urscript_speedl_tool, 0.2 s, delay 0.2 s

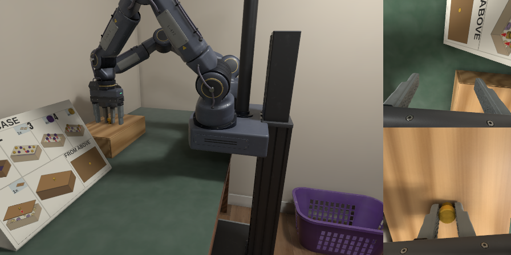R -389 355 1152, 0 100 0, 97 0 -24, 23. L -307 278 904, 0 100 0, -97 0 23, 85. Base. Camera 464, 1 32 95, 100 -2 0

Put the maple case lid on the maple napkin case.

speedl(in_tool([0.000, 0.000, 0.000, 0.00, 0.00, 0.00]), a=5) # right
rq_move(125) # right
speedl(in_tool([0.000, 0.000, 0.000, 0.00, 0.00, 0.00]), a=5) # left
rq_move(58) # left
set_base([0.000, 0.000, 0.00])
